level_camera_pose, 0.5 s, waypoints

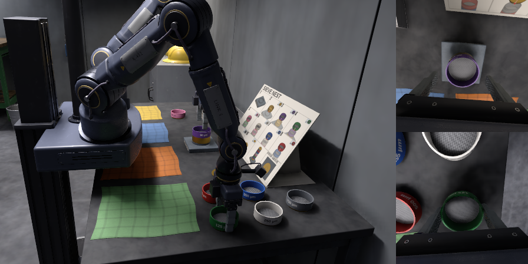R 100 529 700, 0 100 1, 23 1 -97, 78. L 39 438 1220, -1 100 0, 22 0 -98, 99. Base. Camera 552, 2 37 93, 100 -5 0
R525632425500600501523501403078 L510610555499600500522500402099 B500500500

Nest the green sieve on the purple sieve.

R525621427500600501523501403055 L507607563500600500522500402102
